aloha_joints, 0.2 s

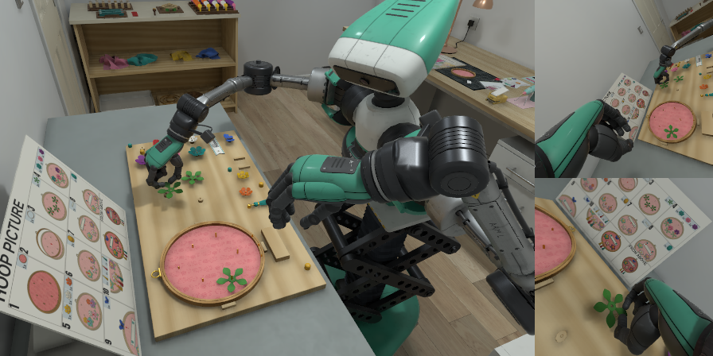R joints 101 35 -83 88 -111 62 -150, 646 -61 877, 0 0 -100, 90 44 0, 3, tips 18 33 106, 18 58 108, 7 44 64, -9 41 57, -21 40 52. L joints 89 88 -27 99 118 -88 -15, 440 382 1157, 20 -16 -97, -77 59 -26, 12, tips 15 -33 125, 21 -60 125, 4 -60 126, -12 -61 122, -28 -63 109. Torso joints 149. Base. Camera 583 724 1504, -21 -76 -61, -97 22 6
[1.554, 1.544, -0.467, 1.726, 2.052, -1.531, -0.269, 0.12, 0.015, -0.033, 0.125, 0.021, -0.060, 0.125, 0.004, -0.060, 0.126, -0.012, -0.061, 0.122, -0.028, -0.063, 0.109, 1.766, 0.610, -1.444, 1.542, -1.937, 1.086, -2.609, 0.03, 0.018, 0.033, 0.106, 0.018, 0.058, 0.108, 0.007, 0.044, 0.064, -0.009, 0.041, 0.057, -0.021, 0.040, 0.052, 0.149, 0.000, 0.000, 0.000]

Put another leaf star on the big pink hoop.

[1.554, 1.543, -0.467, 1.725, 2.052, -1.532, -0.268, 0.13, 0.015, -0.033, 0.125, 0.021, -0.060, 0.126, 0.004, -0.060, 0.126, -0.012, -0.061, 0.122, -0.027, -0.063, 0.109, 1.782, 0.554, -1.456, 1.624, -1.998, 1.141, -2.455, 0.00, 0.018, 0.036, 0.104, 0.019, 0.053, 0.106, 0.007, 0.044, 0.065, -0.010, 0.042, 0.058, -0.021, 0.041, 0.052, 0.149, 0.000, 0.000, 0.000]
